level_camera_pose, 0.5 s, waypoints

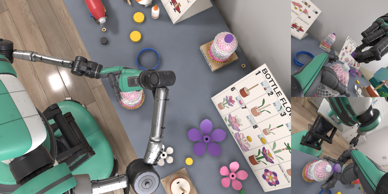R -58 1154 263, -4 97 25, -99 -1 -10, 24, tips 15 28 124, 24 67 125, 6 66 125, -10 43 56, -22 42 51. L -59 1241 264, 60 18 -78, -80 10 -60, 96, tips 15 13 123, 21 -107 124, 4 -107 125, -12 -108 120, -28 -105 102. Base. Camera 1370, 0 98 19, 100 0 0
R485788316496597525401499490024t500500500i500500500m500500500r500500500l500500500 L485810316560518422420510440096t500500500i500500500m500500500r500500500l500500500 B500500500

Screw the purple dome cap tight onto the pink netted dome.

R485791316496597525401499490009t502519494i498488497m500492497 L485810316560518422420510440062t500478502i500523502m500524501r499522501l501520507
